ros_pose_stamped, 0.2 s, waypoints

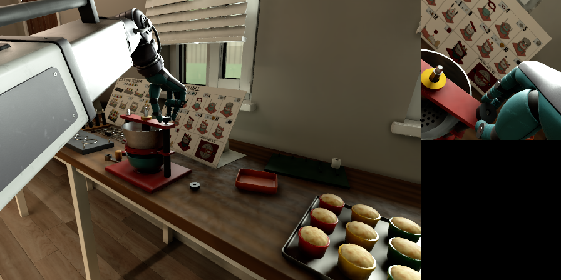R 674 272 203, 0 1 -100, 100 -5 0, 24, tips 15 27 122, 24 66 123, 7 67 123, -9 31 78, -18 32 70. Base. Camera 226 -151 331, 81 50 -30, 53 -85 4
pose: {position: {x: 0.6741, y: 0.2720, z: 0.2031}, orientation: {x: -0.726, y: -0.688, z: -0.004, w: 0.001}}
gripper: {position: 0.0243}
thumb: {thumb_x: 0.0153, thumb_y: 0.0274, thumb_z: 0.1221}
index: {index_x: 0.0238, index_y: 0.0663, index_z: 0.1233}
middle: {middle_x: 0.0066, middle_y: 0.0672, middle_z: 0.1232}
ring: {ring_x: -0.0085, ring_y: 0.0314, ring_z: 0.0782}
little: {little_x: -0.0182, little_y: 0.0321, little_z: 0.0699}
base: {forward: 0.0000, left: 0.0000, turn_left: 0.000}

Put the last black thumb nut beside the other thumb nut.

pose: {position: {x: 0.6744, y: 0.2721, z: 0.2037}, orientation: {x: -0.726, y: -0.688, z: -0.003, w: 0.001}}
gripper: {position: 0.0072}
thumb: {thumb_x: 0.0163, thumb_y: 0.0416, thumb_z: 0.1175}
index: {index_x: 0.0229, index_y: 0.0552, index_z: 0.1213}
middle: {middle_x: 0.0055, middle_y: 0.0586, middle_z: 0.1203}
ring: {ring_x: -0.0085, ring_y: 0.0304, ring_z: 0.0747}
little: {little_x: -0.0167, little_y: 0.0311, little_z: 0.0658}
